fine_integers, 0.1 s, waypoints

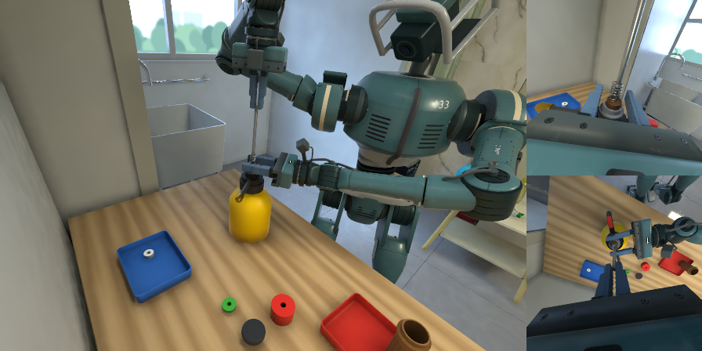R 298 -358 392, 1 -1 -100, -9 100 -1, 6. L 301 -368 234, 8 -100 0, -100 -8 0, 40. Base. Camera 851 -161 534, -83 -25 -50, -33 94 7
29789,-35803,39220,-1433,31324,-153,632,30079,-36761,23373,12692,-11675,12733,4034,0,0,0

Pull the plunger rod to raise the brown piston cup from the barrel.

29787,-35794,39206,-1310,31349,-164,447,30053,-36792,23431,12677,-11733,12768,3308,8,38,-3
